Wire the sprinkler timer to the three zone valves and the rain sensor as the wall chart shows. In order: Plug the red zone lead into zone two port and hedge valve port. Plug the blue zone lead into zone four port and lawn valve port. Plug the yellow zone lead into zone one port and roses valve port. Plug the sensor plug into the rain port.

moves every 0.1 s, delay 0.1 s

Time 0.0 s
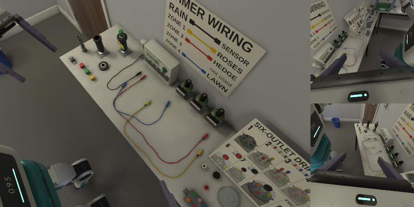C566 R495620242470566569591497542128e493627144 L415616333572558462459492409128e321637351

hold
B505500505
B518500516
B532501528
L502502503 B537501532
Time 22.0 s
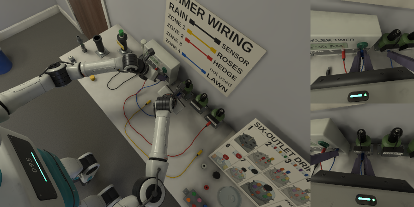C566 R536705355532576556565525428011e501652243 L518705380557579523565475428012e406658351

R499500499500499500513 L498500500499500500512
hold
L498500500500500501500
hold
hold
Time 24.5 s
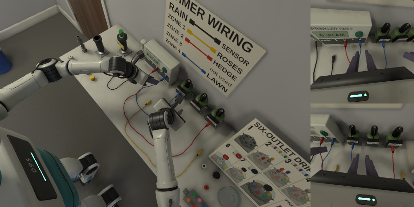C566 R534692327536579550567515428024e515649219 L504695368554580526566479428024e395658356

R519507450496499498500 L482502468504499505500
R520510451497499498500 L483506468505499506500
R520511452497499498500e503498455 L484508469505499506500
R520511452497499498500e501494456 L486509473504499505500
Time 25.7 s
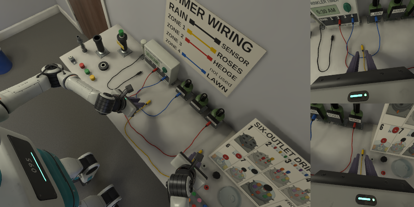C566 R553701276541581542571501429021e515646173 L489700341541582540570500429024e399662353

hold
R500500500
hold
R501501500 L501501500
R504506504 L504507504
R507513509499500499500 L508514509
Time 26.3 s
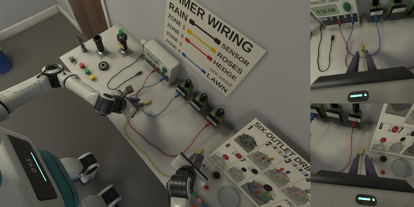C566 R553701276541581542571501429021e515646173 L489701341541582541570500429024e399662352

R511520514 L513520514
R514524515500501500500 L516524516
R512524513 L514523515
R509520510 L510520512
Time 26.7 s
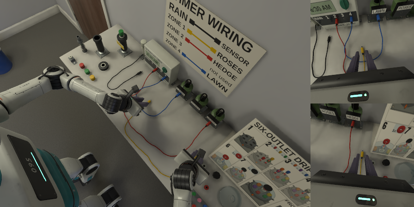C566 R558709281541581541570500429021e516650180 L494709346541582540570500429024e400664351

R506514507500500499500 L506515507
R503510503 L503510502
R501506501 L502506501
R501503500 L501503501
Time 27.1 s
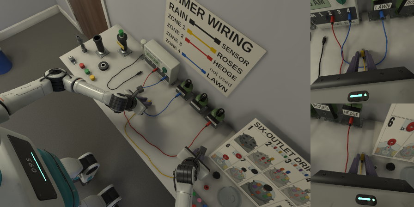C566 R561716284542581541570500429021e516653184 L497716349541582540570500429024e400666350

hold
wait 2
R500500500500500500479 L500500500500500500476
hold
hold
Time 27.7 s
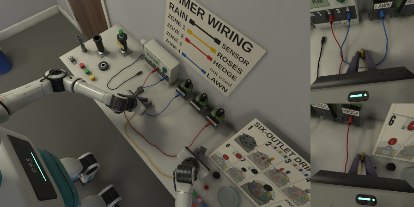C566 R561717284542581541570500429021e516653184 L498717350541582541570500429024e400666350

hold
hold
hold
R499494501 L500494501
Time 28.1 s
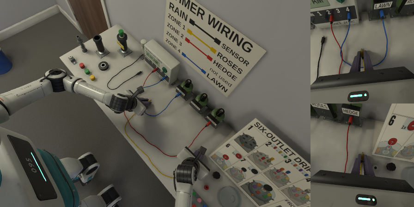C566 R561717284542581541570500429011e516653184 L498717350541582541570500429012e400666350

R499484502 L500484502
R499474508500501500500 L500472510
R497467519e505488516 L501465519
R493468531500501500500e505489528 L501465529499501500500
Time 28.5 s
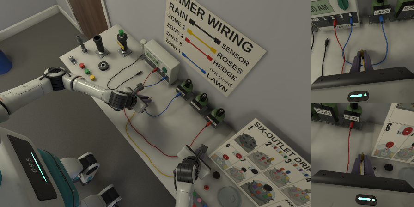C566 R561711285542581541570500428011e517651185 L498710352541581541570500429011e400663351

R490475541e503492540 L501471536500502500500
R487483548500501500500 L501480539500502500500
R485491550500502500500 L499489540
R484498550 L498496543500501499500
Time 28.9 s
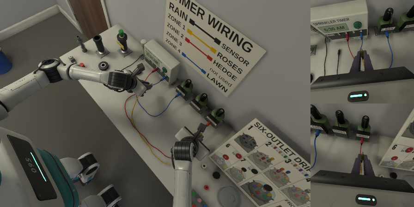C566 R557699303542582540569500427011e518648202 L499697366542582539568500427011e398656355

R484505548 L495503548
R487509542501501499500 L494509547501501500500
R490512534 L493515540501501500500
R494511524 L493516529
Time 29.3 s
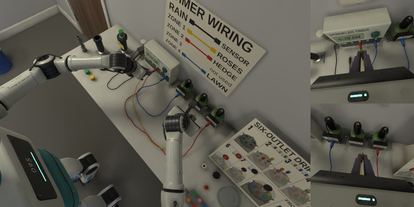C566 R551701324543581539567500426011e514648223 L497698387542582539567500426011e394654358

R497508514 L495513518
R499504507 L497509509
R500503503 L499506504500500500500
R500502502
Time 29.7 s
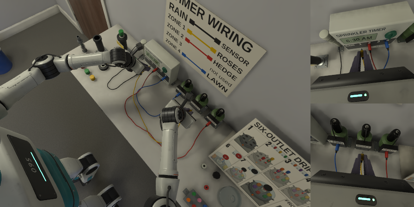C566 R550704331544581539567500426011e510650230 L496704396543582539567500426011e392655358

L500501500
hold
hold
R503499502 L502500502
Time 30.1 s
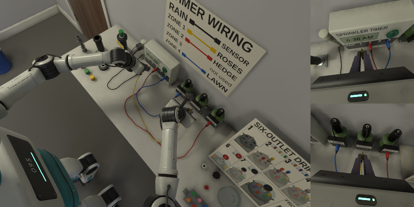C566 R550705332544581539567500426011e510650231 L495705396543582539567500426011e392655358

R505499505 L505499504
R505499506 L506499504
R505500504 L504499504
R504499503 L504500503
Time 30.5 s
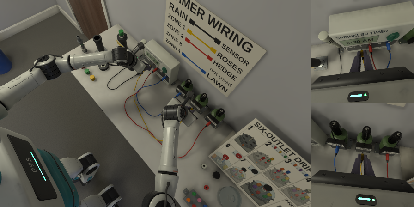C566 R552705334543581539567500426011e509649233 L497705398543582539567500426011e394655357

R503499504 L504500504
R505500506 L505500505501500500500
R508500508502500499500 L508500507501501499500
R509500509502500498500 L509500508502501498500
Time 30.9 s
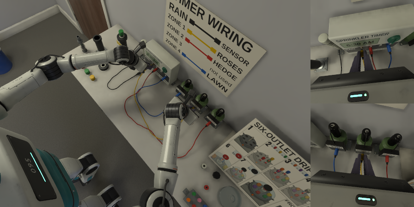C566 R553705335543582538567500426011e508649235 L499705399543582539567500426011e397654357

R511500511 L510500509
L509499508
R508499508503499498500
L508499507502500497500
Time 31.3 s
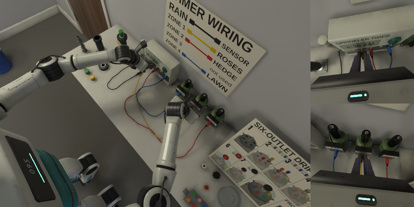C566 R554705336543582538567499426011e506648238 L500705400542582539567501426012e399654356

hold
hold
R505499505502500498500 L505499504501500498500
R502499502501500499500 L502499502500500499500
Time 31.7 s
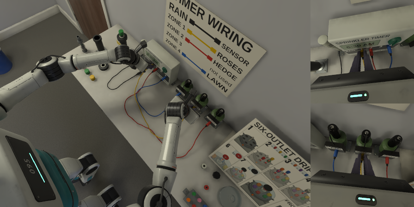C566 R554705336543581538567499426011e506648238 L500705400543582539567500426011e399654356

R500499501501500500500 L501499500
R499499500 L500499499500500500500
hold
hold
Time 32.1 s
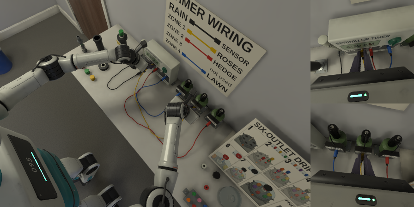C566 R554705336544581539567500426011e507649236 L500705400542582538567500426011e398654356

R499499500500500500513 L500500499500500499513
hold
hold
hold
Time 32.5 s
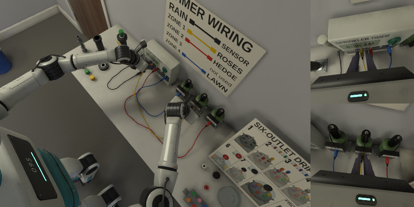C566 R554705336544581539567500425011e507648236 L500705400543582538567500426024e398654356

hold
hold
hold
hold
R494493494 L495493496
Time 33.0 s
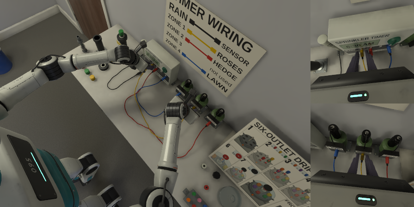C566 R554704336544581539567500426024e507648236 L500705400543582538567500426024e398654356

R488484488 L489486491
R484473482 L482483486500501500500
R481467478500500500507 L475485484500501500497
R480463475 L468493484500502500500
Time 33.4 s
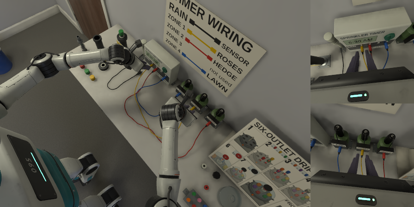C566 R548696330544581539567500426024e511647230 L493699395543581538566500425024e392653359

R481461474499500501526 L464503486500503500500
R484463476 L467507489500503499500
R487469480499500501524 L474507491500502499500
R491478485 L482505494
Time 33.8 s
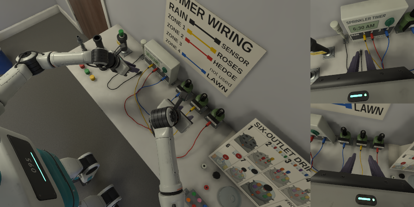C566 R540680319544581539567500426057e516641220 L479700390546580538564500423021e375655363

R494486490 L489504496500501501500
R496492495 L494502498
R498495498 L497502499
R500498499500500500500 L498501500
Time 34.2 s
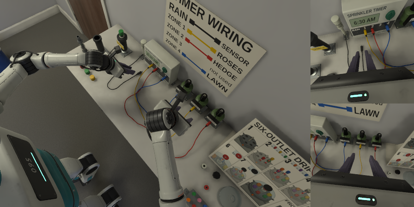C566 R537674316543582539567500426058e517638217 L474701388546581537563500422021e369655363

R500500500500500500503
hold
hold
hold
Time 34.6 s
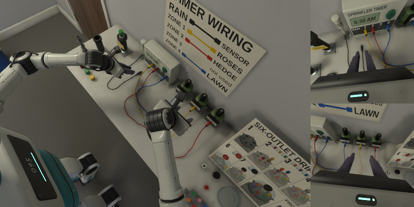C566 R537673316543582539567500426061e517638217 L474701388546581537563500422021e368655363

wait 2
L504506504500501499500
L509513509
L513521513500502500500
L516524514
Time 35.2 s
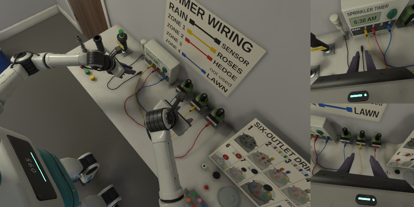C566 R537673316543582539567500426061e517638217 L476704390547580537562500422021e370656363

L514523513500502500500
L511520509
L506515505
L503510503
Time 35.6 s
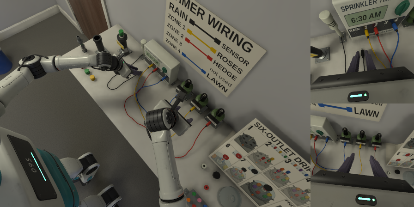C566 R537673316543582539567500426061e517638217 L482714396547581535560500420021e376660361

L501505502
L501503501
hold
hold
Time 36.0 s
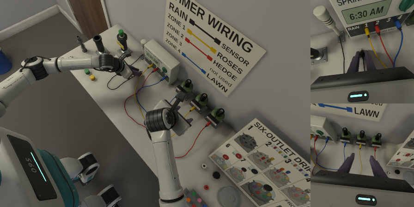C566 R537673316543582539567500426061e517638217 L483717396548581535560500420021e377661360

L500500500500500500479
hold
hold
hold
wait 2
